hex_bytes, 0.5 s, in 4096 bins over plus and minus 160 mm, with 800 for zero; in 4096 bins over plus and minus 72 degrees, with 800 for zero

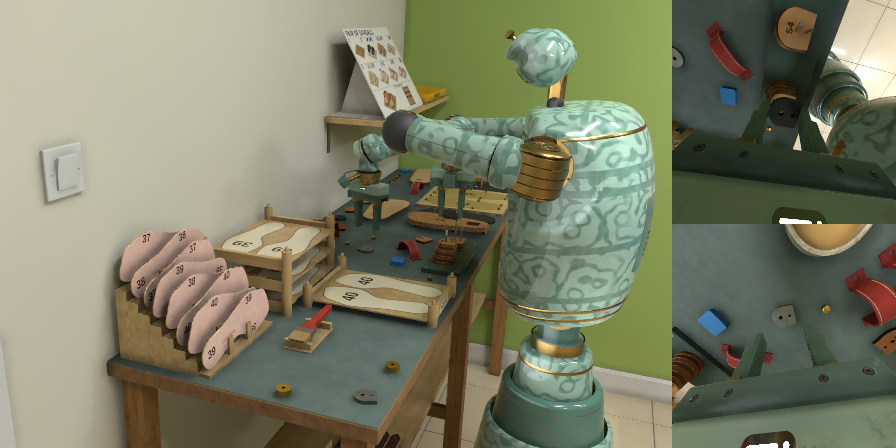R 98 565 1813, 1 100 0, -75 1 67, 51. L 311 501 1722, 0 100 0, 93 0 -38, 38. Base. Camera 645, 1 30 95, 100 -2 0

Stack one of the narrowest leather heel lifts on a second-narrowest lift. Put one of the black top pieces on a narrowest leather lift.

80080080080080080089570A81D8C984D84D805BD7800800800
